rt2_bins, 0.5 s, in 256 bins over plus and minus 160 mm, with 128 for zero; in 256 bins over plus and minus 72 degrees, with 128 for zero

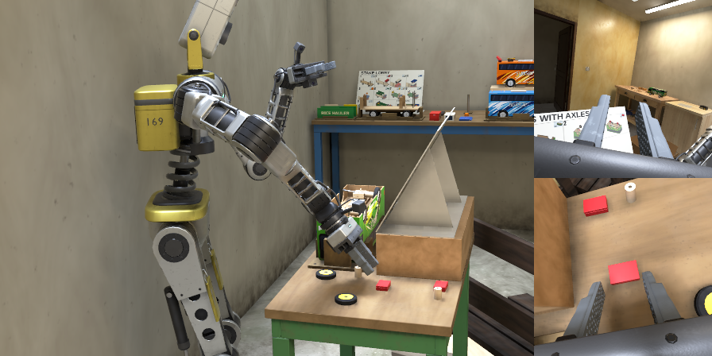R 462 -349 54, 60 -23 -77, -36 -93 0, 45. L 410 97 506, 53 -82 22, -83 -55 -7, 31. Base. Camera 201 -2053 665, 1 98 -22, 100 -2 -4

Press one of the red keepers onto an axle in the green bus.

0 149 120 101 128 128 127 111 128 128 128 128 128 128 183 128 128 128
